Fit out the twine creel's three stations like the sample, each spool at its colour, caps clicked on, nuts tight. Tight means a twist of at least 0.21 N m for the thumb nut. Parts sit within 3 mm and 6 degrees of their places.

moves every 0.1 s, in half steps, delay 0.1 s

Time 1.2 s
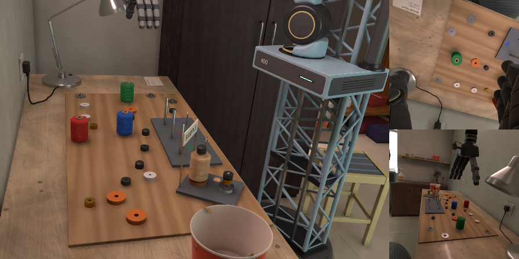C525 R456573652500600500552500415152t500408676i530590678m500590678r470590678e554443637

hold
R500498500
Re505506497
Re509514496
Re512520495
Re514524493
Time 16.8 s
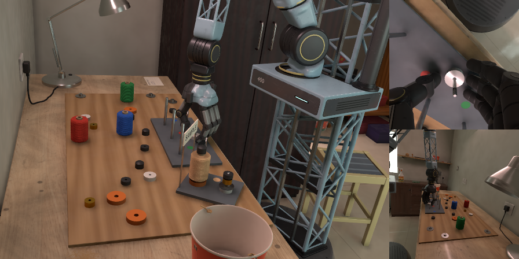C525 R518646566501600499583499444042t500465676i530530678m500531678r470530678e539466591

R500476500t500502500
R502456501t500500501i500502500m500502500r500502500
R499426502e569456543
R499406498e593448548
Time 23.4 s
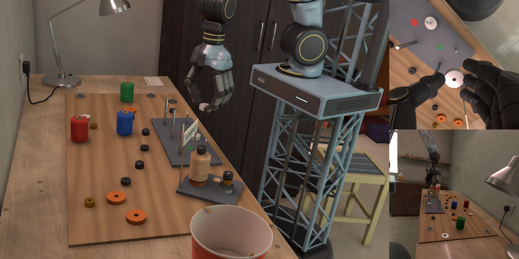C525 R524612537501600499584499447031t500472675i530523677m500526678r470523677e566453595

R513580514
R505566505500502500500
R502546501
R502528501
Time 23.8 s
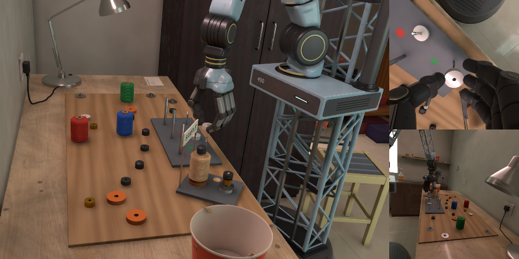C525 R526628539502600499583498444031t500472675i530523677m500526678r470523677e554459589

R500512500
R500504500
hold
hold
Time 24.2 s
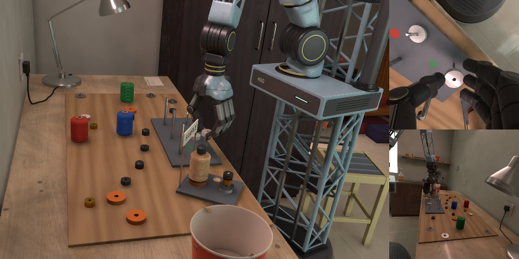C525 R526631539501600499583498444031t500472675i530523677m500526678r470523677e553459587

R500502500
R502506501
R502510501
R500512500
R499512502m500494498
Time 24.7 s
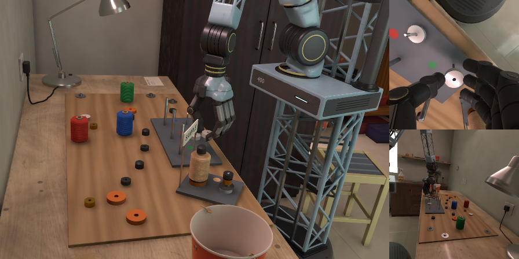C525 R526632539501600499583498444031t500472675i530523677m500526678r470523677e552460587

R499510502
R500508500
hold
hold
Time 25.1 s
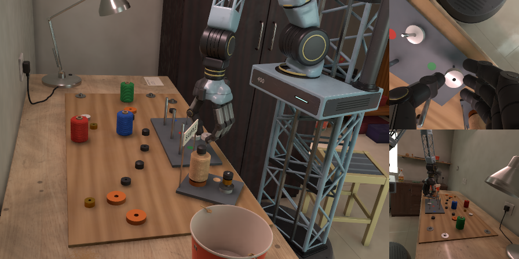C525 R526634539501600499583498444031t500472675i530523677m500526678r470523677e551461585

hold
R500512500
R500526500
R500536500
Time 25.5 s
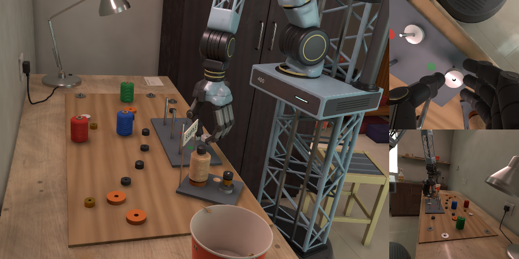C525 R526637539502600499583498444031t500472675i530523677m500526678r470523677e549463583

R500538500
R500536500
R500534500t500502500m500496499
R500526500t500501500m500499500
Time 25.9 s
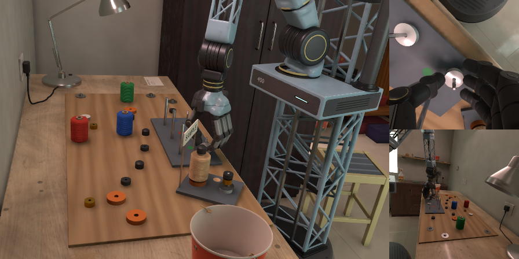C525 R526645539502600499583498444031t500472675i530523677m500526678r470523677e544467577

R502516501t500499500m500501500
R500506500i500501500r500501500
Rt500499500i500502500m500501500r500502500
R500500500t500499500m500501500
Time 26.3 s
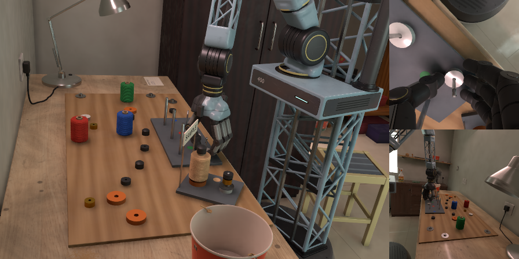C525 R526647539501600499583498444033t500471675i530524677m500528678r470524677e543468575

Rt500497500i500503500m500502500r500503500
Rm500502500
Ri500502500r500502500
R500498500
R500492500
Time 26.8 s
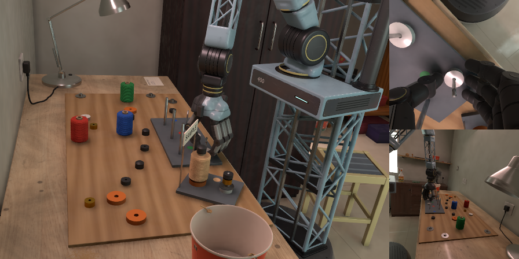C525 R526647539501600499583498444038t500468675i530527677m500529678r470527677e543468575

R499476502i500502500m500501500r500502500
R499456502t500499500i500504501m500502500r500504501
R499426502500502500500t500498500i500505501r500505501
R496404501m500502500
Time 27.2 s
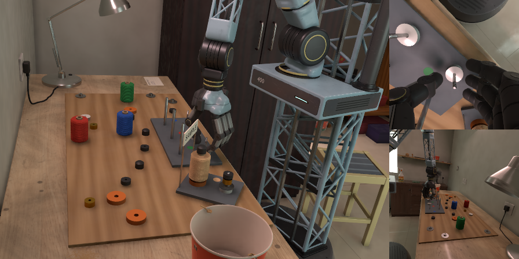C525 R526638539501600499583498444040t500468675i530530678m500531678r470530678e548463582

R481396509
R460402518500502500500
R432424529501504498500
R411450538501506498500
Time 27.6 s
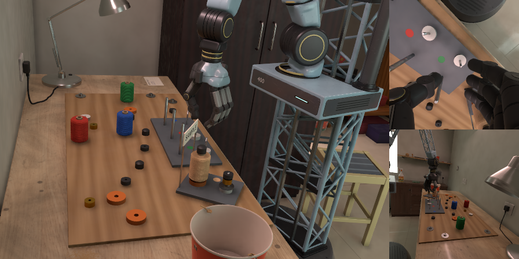C525 R519618543501600499582499443043t500466676i530532678m500532678r470532678e561455596

R395474544501508498500
R392490548500508500500
R394500548500506500500
R394504548501506502500
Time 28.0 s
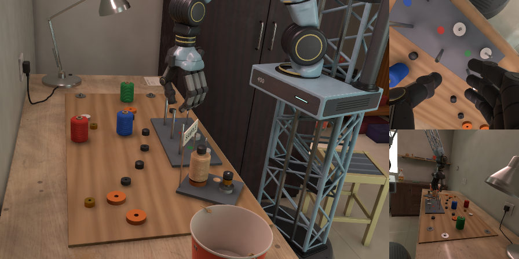C525 R500615551502600498579498439043t500466676i530532678m500532678r470532678e556456601

R392506548501508502500
R394504546501508502500
R394506548500508500500
R394506548500506500500
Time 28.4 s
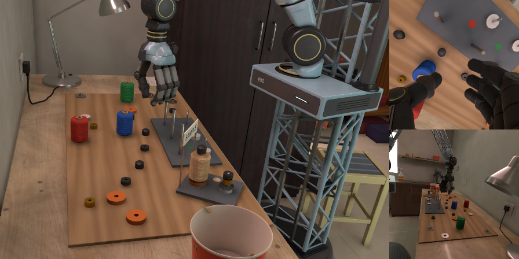C525 R476616563502600499576498435043t500466676i530532678m500532678r470532678e542463608

R394506546501508502500
R394504546501508502500e451532512
R394504546499508502500
R394506548499506502500
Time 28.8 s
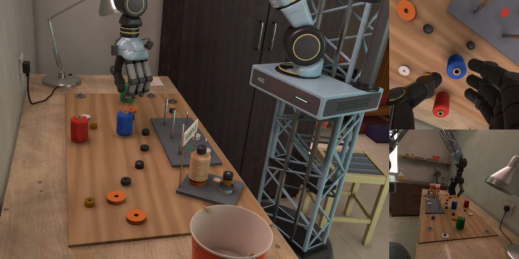C525 R454617573502600499572498431043t500466676i530532678m500532678r470532678e531471612

R396512547501506502500
R399518545501508502500
R402534542501508502500
R409550540499506502500
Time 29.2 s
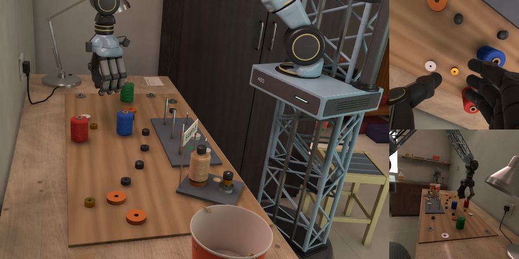C525 R432621583502600499568498427043t500466676i530532678m500532678r470532678e518482616

R427572532499506502500
R446586523499506502500
R468584512
R484572506501502502500
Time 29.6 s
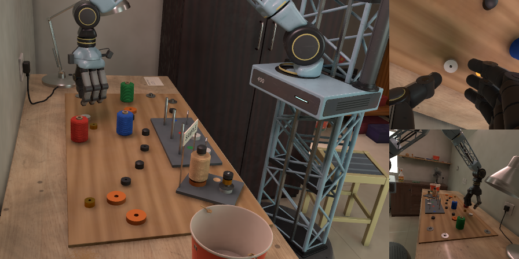C525 R421635588502600498566498425043t500466676i530532678m500532678r470532678e508493617

R495552503
R500534500
R501516498
hold
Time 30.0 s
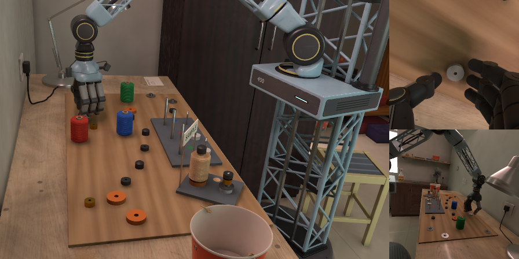C525 R420645589501600499565499424043t500466676i530532678m500532678r470532678e503500617

hold
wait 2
R502506499
R502514501
R502520501
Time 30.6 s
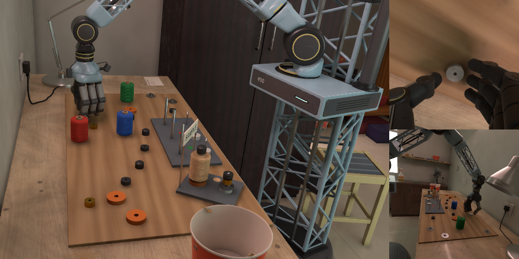C525 R420646589501600499565499424043t500466676i530532678m500532678r470532678e502501617

R502520501
R502516501
R500510500t500501500i500499500m500498499r500499500
R500506500t500504500i500495500m500494499r500495500
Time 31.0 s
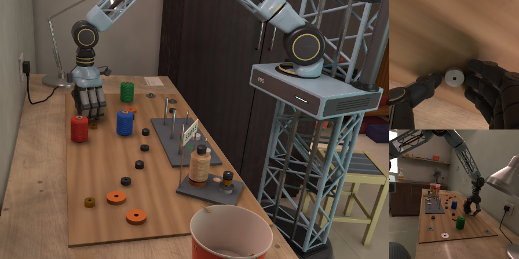C525 R420650589501600499565499424043t500466676i530532678m500532678r470532678e501503616

Rt500508500m500495500
Rt500504500i500495500m500496500r500495500
Rt500504500i500495500m500496500r500495500
Rt500505500i500495500m500495500r500495500
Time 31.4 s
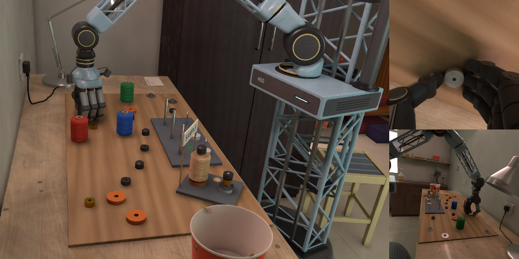C525 R420650589501600499565499424034t500470676i530527678m500527678r470527678e501503616

hold
Rt500501500i500501500m500500499r500501500
Rt500504498i500500499m500499499r500500499
Rt500505498i500499499m500498499r500499499
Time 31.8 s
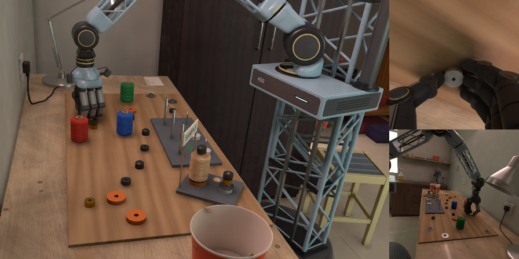C525 R420650589501600499566499424032t500471676i530524678m500526678r470524678e501503616

R500500500
R500494500t500505499i500498500m500496499
R500482500r500499500
R502468501m500495499
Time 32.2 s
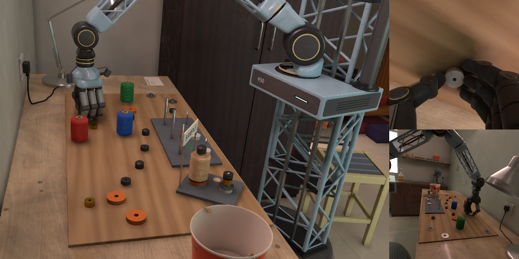C525 R420649589501600499565499424030t500473675i530522677m500527678r470522677e502502616

R512442501r500499500
R527420501m500494499
R551410501r500499500
R574420503
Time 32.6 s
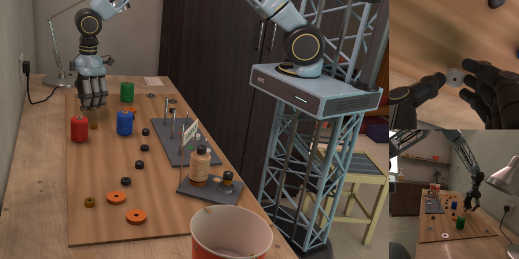C525 R424636589500600499566499424030t500473675i530521677m500527678r470521677e507495617

R590438506
R602452507
R608466506
R611474505
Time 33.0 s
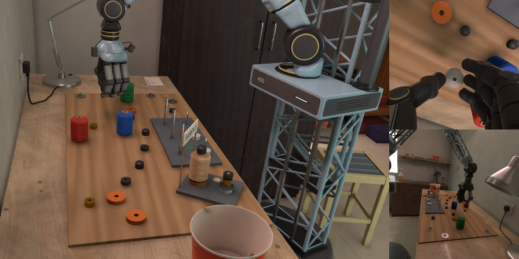C525 R443624590500600499566499424030t500473675i530521677m500527678r470521677e522479618

R611478505
R612478505
R612478507
R612478507
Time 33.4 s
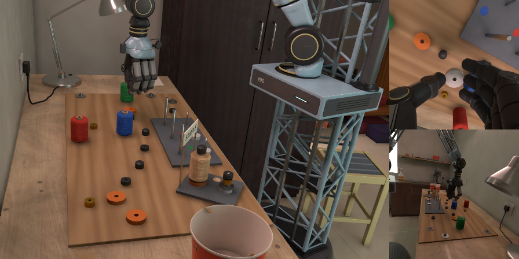C525 R466619590500600499565500424030t500473675i530521677m500527678r470521677e538466618

R611478505
R612480505
R612488505
R611502505
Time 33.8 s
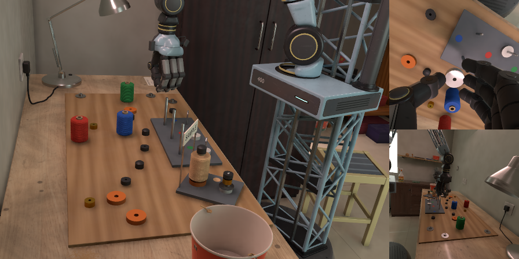C525 R492615591500600499565499424030t500473675i530521677m500527678r470521677e560455615

R598526506
R582548503
R555560502
R531560500
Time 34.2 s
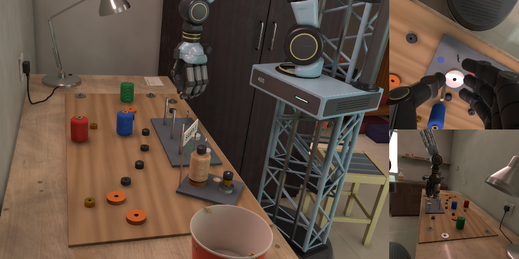C525 R509623592500600499565499424030t500473675i530521677m500527678r470521677e563454614

R512548501
R504532501
R500516500
hold
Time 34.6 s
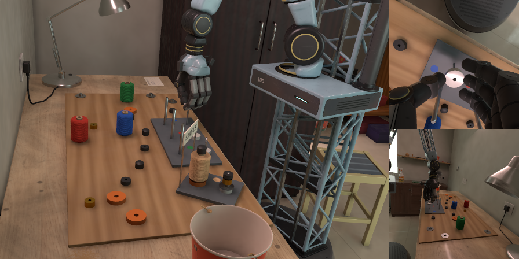C525 R511631592501600499565499424030t500473675i530521677m500527678r470521677e556456613

R500500500
hold
hold
hold
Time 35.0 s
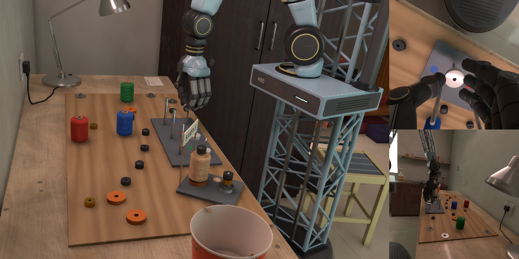C525 R511631592501600499565499424030t500473675i530521677m500527678r470521677e555457613

R498502499
R498506499
R499510502
R499510502
R500510500
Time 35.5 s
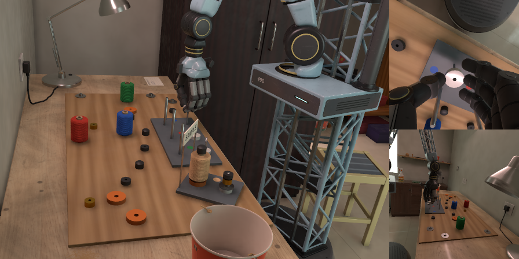C525 R511633592501600499565499424030t500473675i530521677m500527678r470521677e553458613

R501510498
R500508500i500499500m500493498
R500504500
hold
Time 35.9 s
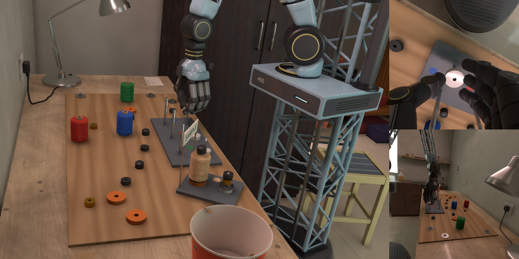C525 R511634592501600499565499424030t500473675i530521677m500526678r470521677e551458612

hold
hold
R500512500
R500526500
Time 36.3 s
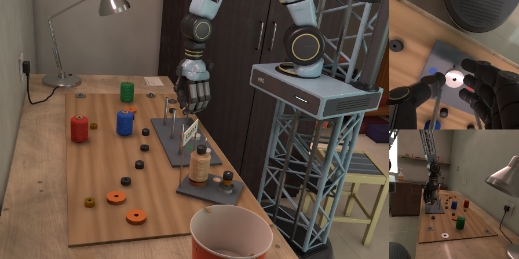C525 R511635592501600499565499424030t500473675i530520677m500526678r470521677e550459612

R500536500
R500538500
R500536500
R500534500t500503499m500495498
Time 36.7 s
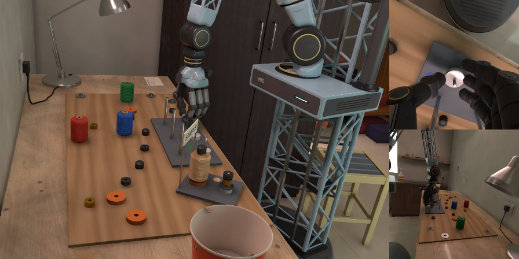C525 R511643592501600499565499424030t500473675i530520677m500526678r470521677e542463609

R500526500t500501500m500498500
R500516500t500499500m500501500
R500508500i500501500r500501500
Rt500499500i500502500m500501500r500502500
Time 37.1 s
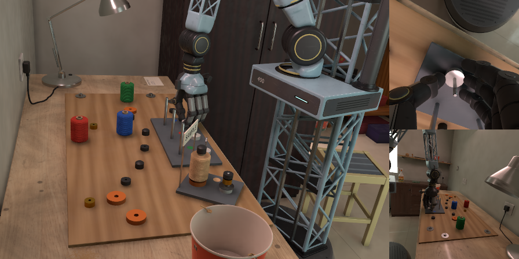C525 R511647592501600499565499424032t500472676i530520677m500528678r470521677e538466607

Rt500499500m500501500
Rt500496500i500504500m500503500r500504500
Rt500494500i500504500m500505500r500504500
Rt500494500m500504500
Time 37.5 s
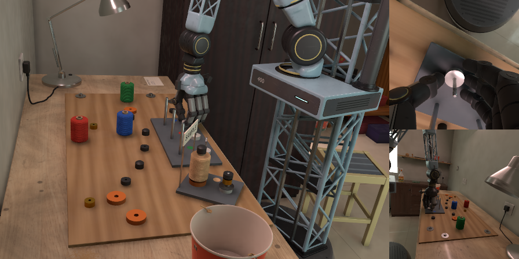C525 R511647592501600499565499424037t500470676i530524677m500530678r470524677e538466607

hold
R500498500
R500494500t500501500
R500474500i500503500m500499500r500503500
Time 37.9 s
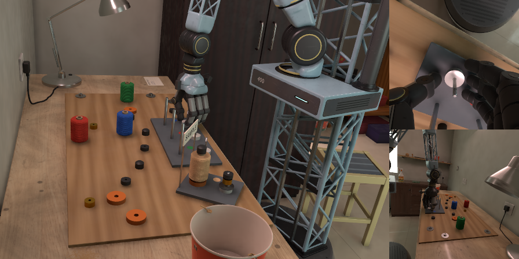C525 R511646592501600499565499424043t500466676i530525677m500532678r470526677e538466607

R500452500i500504501r500504501
R500436500i500504501
R502434501m500499500
R500452500i500502500
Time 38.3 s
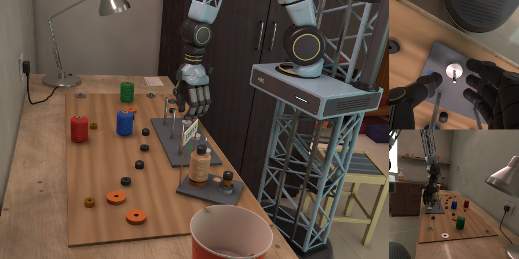C525 R511636592501600499565499424041t500467676i530529678m500531678r470529678e547461611

R500478500r500501500
hold
hold
hold
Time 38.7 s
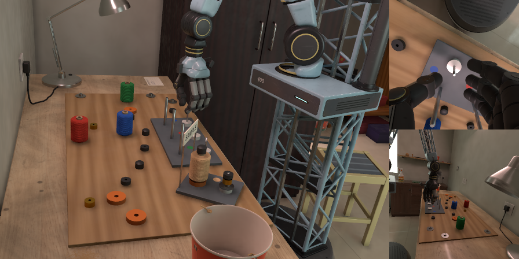C525 R511632592501600499565499424040t500467676i530531678m500531678r470530678e554457613

Rt500495502i500508502m500505501r500508502
Rt500479506i500529505m500521504r500529505
Rt500461506i500563497m500539504r500563497
Rt500449499i500574485m500545500r500574485
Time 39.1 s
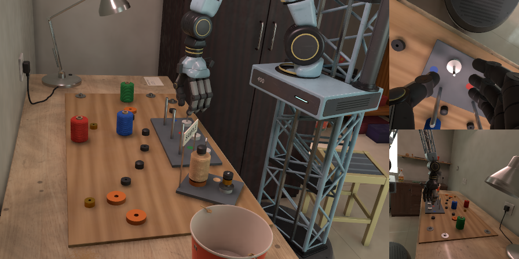C525 R511632592501600499565499424063t500457679i530548682m500543681r470548682e554457613

Rt500456495i500558480m500540496r500558480
Rt500473494m500525495r500531484
Ri500516489r500516489
Rt500495498i500511491r500511491
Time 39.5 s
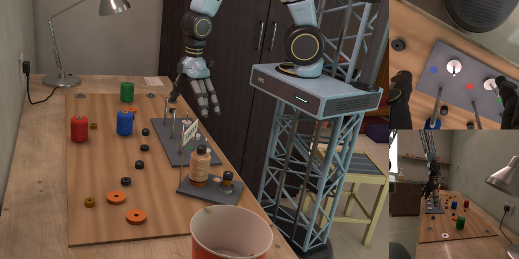C525 R511632592501600499565499424152t500410677i530617663m500589679r470617663e554457614

Rt500498499m500501500
R499494502t500502499m500496500
R497486505t500507500m500492500
R492482514t500510500m500490500
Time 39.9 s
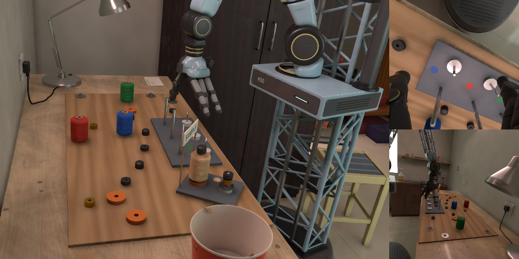C525 R511631592501600499565499424151t500411677i530622660m500586679r470624657e555457614

R485480525500502500500t500511499m500490499
R479486540500504500500t500509499m500490499
R474492551500506500500t500507499m500490499
R468500558500508500500t500506500m500490500
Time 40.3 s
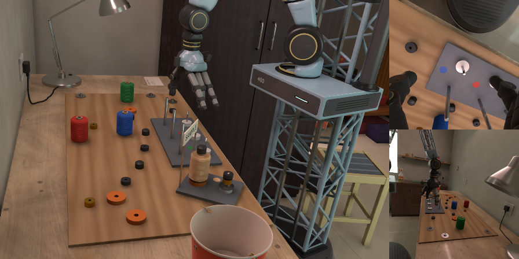C525 R508628598501600499564499423129t500422676i530621660m500574678r470625657e557456617

R465504559500510500500t500506500m500489500
R467508560500512500500t500507500m500489500
R467510560500512500500t500508500m500488500
R468512558500512500500t500508499m500488500
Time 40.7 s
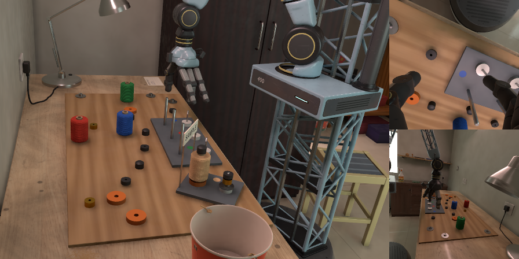C525 R500629612501600498557498418106t500430676i530621660m500559678r470625657e554458625

R465512559500510500500t500508499m500488500
R468512558502510501500t500509500m500488497
R468512558502512501500t500509500m500489491
R468512558502512501500t500510500m500489487
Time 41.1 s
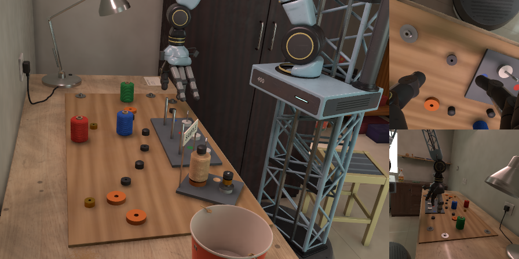C525 R493632624501600498551498414081t500439676i530621660m500544674r470625657e549462631

R467512560500512500500t500510500m500490486
R467512560499510502500t500509500m500496493e479516523
R468514558501510502500t500510495m500496495e480518521
R468514558502510501500t500511490m500497498e479518523
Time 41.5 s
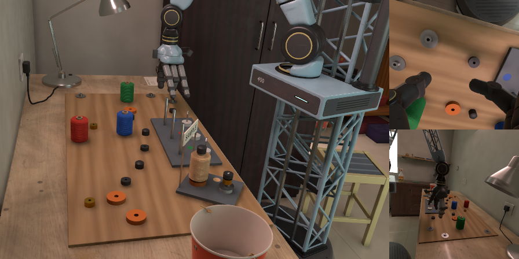C525 R487635637501600498544498410061t500450675i530621660m500535662r470625657e545465638

R468514558500512500500t500511485
R467514560500512500500t500511486
R468514558502512501500t500507495i500503497m500497499r500500501
R468518556502510501500t500496504m500499499
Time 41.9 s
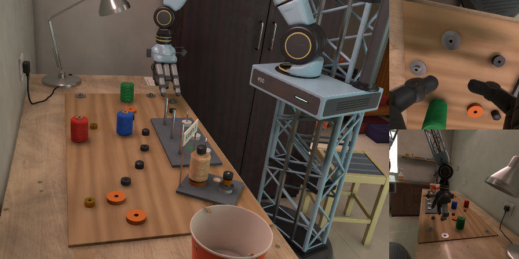C525 R481637648501600498537498407046t500463661i530621660m500532660r470625657e542469643

R468520556499510502500t500497501
R473524553499510502500t500501496m500501500
R475524545502508501500t500505495r500501499
R478524536502506501500t500501500m500498500r500501499
